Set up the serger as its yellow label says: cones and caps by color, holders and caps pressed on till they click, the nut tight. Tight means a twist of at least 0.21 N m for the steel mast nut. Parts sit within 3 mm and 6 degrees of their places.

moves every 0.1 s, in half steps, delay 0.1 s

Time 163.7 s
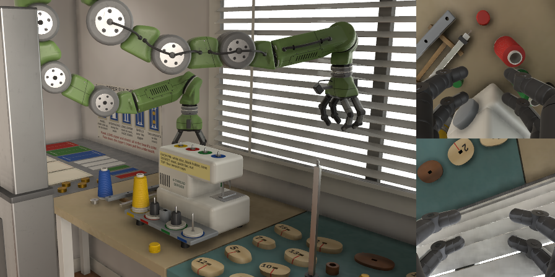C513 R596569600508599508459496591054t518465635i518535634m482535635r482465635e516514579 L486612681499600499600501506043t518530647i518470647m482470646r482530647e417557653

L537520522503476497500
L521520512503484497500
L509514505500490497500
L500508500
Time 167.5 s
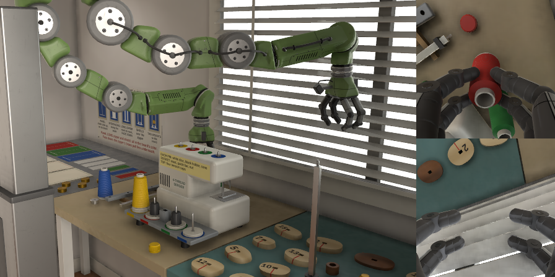C513 R596569600508599508459496591054t518465635i518535634m482535634r482465635e516514579 L492621684500600500597500524011t519512645i518485645m482480646r482519647e419558654

L434442456501494501500
L424446449501492501500
Rm500501501 L418452444500490503500
L418454441499490501500
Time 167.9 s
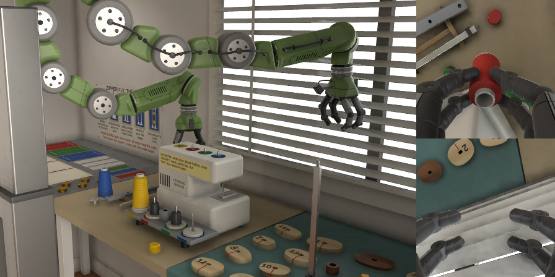C513 R596569600508599508459496591054t518465635i518535634m482534634r482465635e516514579 L478609674501600501596499529011t519512645i518485645m482480646r482519647e404563646

L419458440499490501500
L421460435500490503500
L424460432500490503500
L428462428497488503500
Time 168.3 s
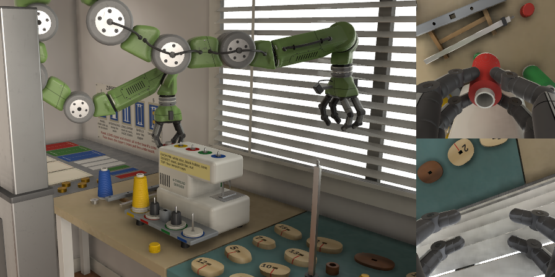C513 R596569600507599508459496591054t518465635i518535634m482535634r482465635e516514579 L461599660501600502593498536011t519512645i518485645m482480646r482519647e388562639

L435462421497488503500
L444462414499488501500
L463464409497486500500
L482466403497484500500
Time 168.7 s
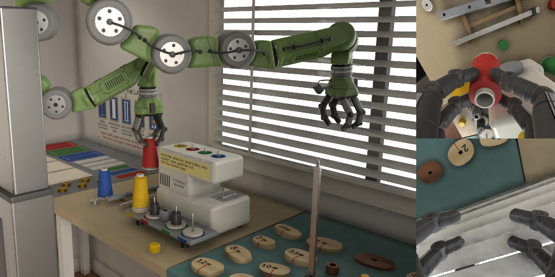C513 R596569600507599508459496591054t518465635i518535634m482535634r482465635e516514579 L448591643501600501589498545011t519512645i518485645m482480646r482519647e376556634

L508474399499484499500
Re501500501 L526484400497484497500e531478488
L538500406496482499500e545490482
L541518414497482500500e549500481
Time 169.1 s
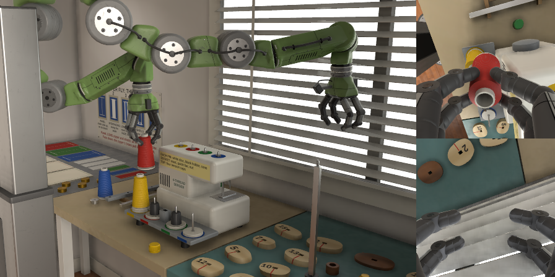C513 R596569600508599508459496591054t518465635i518535634m482535634r482465635e516514579 L452586621503600501583498555011t519512645i518485645m482480646r482519647e380552631

L532538431499482501500e538508484
L524548449497484500500
L512552467497486500500
L504544482499490501500
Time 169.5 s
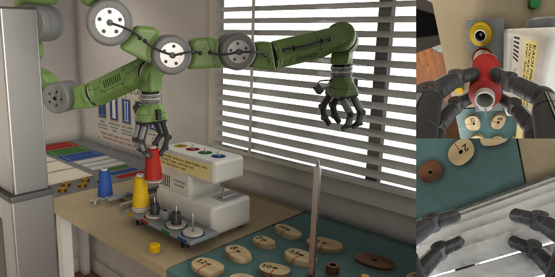C513 R596569600508599508459496591054t518465635i518535634m482535634r482465635e516515579 L458595608501600500576499565011t519512645i518485645m482480646r482519647e387556628

L497532492499494501500
L496520496
L496510499500498500500
hold
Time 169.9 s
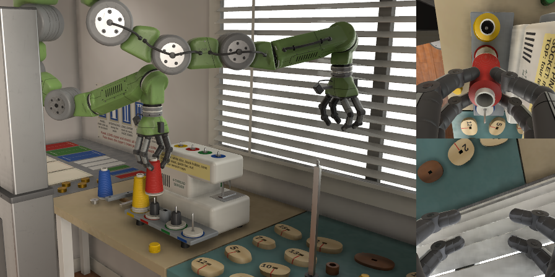C513 R596569600508599508459496591054t518465635i518535634m482535634r482465635e516515579 L458601606500600500573500568011t519512645i518485645m482480646r482519647e387559628

hold
Rm500500499 L500500503499500499500
L502504504
L500510503
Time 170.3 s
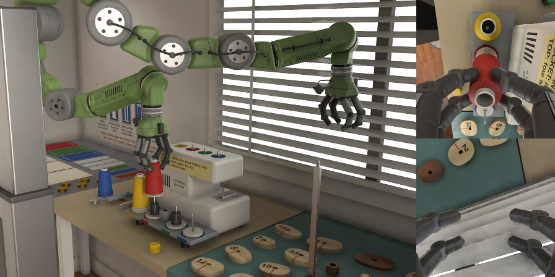C513 R596569600508599508459496591054t518465635i518535634m482535634r482465635e516515579 L459602606500600499573500569011t519512645i518485645m482480646r482519647e387559628

L497514503
L496520502
L497526500
Rm500500501 L497528500501500499500
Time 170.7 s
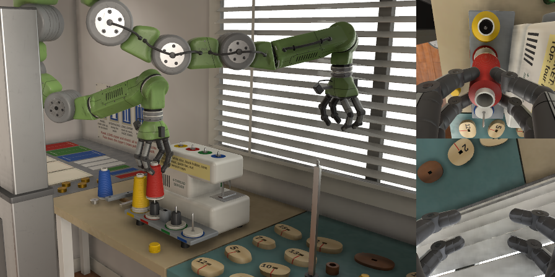C513 R596569600508599508459496591054t518465635i518535634m482534634r482465635e516515579 L459606606500600499573500569011t519512645i518485645m482480646r482519647e387562628

L497526500
L497526500
L497526500
Rm500501500 L497524500
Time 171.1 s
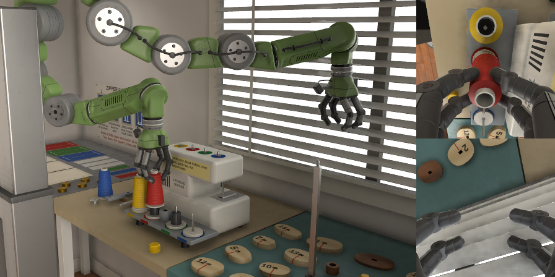C513 R596569600508599508459496591054t518465635i518535634m482534634r482465635e516515579 L459612606500600500573500569011t519512645i518485645m482480646r482519647e386565628

L497522500
L499516501
L499512501
L499508501
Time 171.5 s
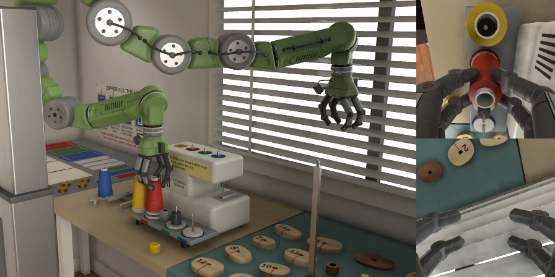C513 R596569600508599508459496591054t518465635i518535634m482535634r482465635e516515579 L459617606500600500573500569011t519512645i518485645m482480646r482519647e385566629

hold
L497500500
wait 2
L499498501i500518492m500522491r500477490
L500496500t499496497i500511495m500515494r500484493
Lt499508500i500497499m500502498r500498498
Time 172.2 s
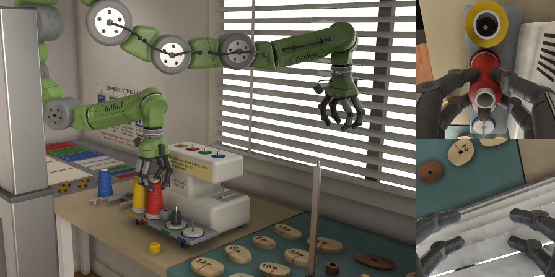C513 R596569600508599508459496591054t518465635i518535634m482535634r482465635e516515579 L459617606500600500573500569011t519512645i518485645m482480646r482520647e386566629

L497496500t499516502i500487501m500492500r500509500
L497496500t499517502i500484502m500490501r500510500
L497494500t500514502i500484502m500490501r500510500
L497488500t500505501i500493501m500495501r500505501
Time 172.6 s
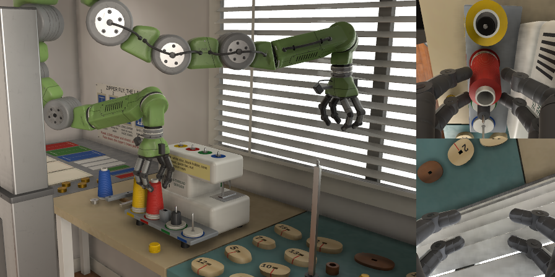C513 R596569600508599508459496591054t518465635i518535634m482535634r482465635e516515579 L459617606501600500573500569042t518530646i518471646m482471647r482529646e386566628

L497480500t501500500i500499500m500499500r500501500
L497468500t500498500
L494454500
L493436502
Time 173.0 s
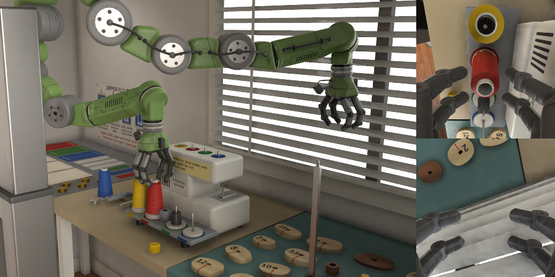C513 R596569600508599508459496591054t518465635i518535634m482535634r482465635e516515579 L459610606501600500573499569044t519530647i518470647m482470647r482530646e386564628

L494422503501500499500
L505414513
L515416525501500499500
L531426543
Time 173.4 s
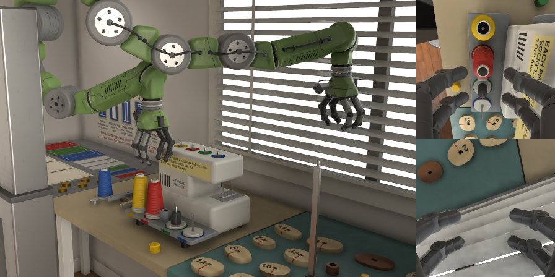C513 R596569600508599508459496591054t518465635i518535634m482535634r482465635e516515579 L460592609502600501573498569044t518530647i518470647m482470647r482530646e388555628

L545438557
Rm500500499 L557452568
L562466574
L565478576
